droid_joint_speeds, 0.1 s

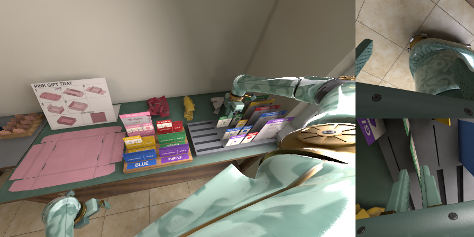R joints 48 83 -65 89 109 -82 -39, 368 -552 929, 0 0 -100, -93 37 0, 16. L joints 1 5 -1 95 41 -111 38, 346 264 736, 0 0 -100, 0 -100 0, 110. Torso joints 398. Base. Head -32 48. Camera 113 -42 1434, 57 -35 -74, -53 -85 0

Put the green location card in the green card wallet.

[-0.04, -0.06, -0.02, -0.08, -0.05, 0.07, -0.04, 0.85, 0.00, 0.00, 0.00, 0.00, 0.00, 0.00, 0.00, 0.00, 0.000, 0.000, 0.000, 0.00, 0.00, 0.00]
